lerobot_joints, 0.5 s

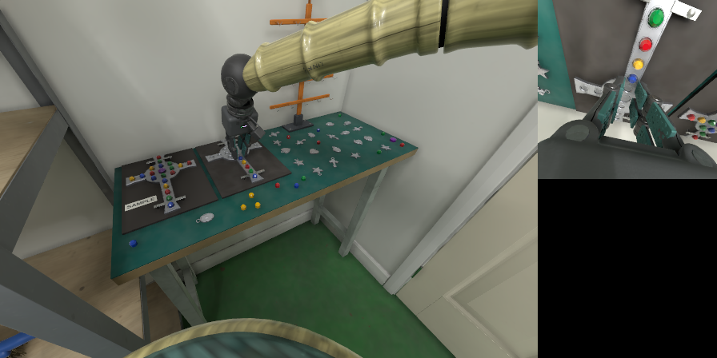R joints 133 -7 74 95 121 53 -146, 536 402 40, 17 30 -94, -86 50 0, 20. Torso joints 261. Camera 123 44 369, 66 39 -64, 51 -86 0
{"j1.pos": 132.7, "j2.pos": -6.8, "j3.pos": 74.0, "j4.pos": 95.5, "j5.pos": 121.5, "j6.pos": 52.7, "j7.pos": -146.0, "grip.pos": 17, "t1.pos": 260.5}

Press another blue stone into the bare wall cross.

{"j1.pos": 134.6, "j2.pos": -5.6, "j3.pos": 76.9, "j4.pos": 98.4, "j5.pos": 121.7, "j6.pos": 52.1, "j7.pos": -147.5, "grip.pos": 17, "t1.pos": 260.2}
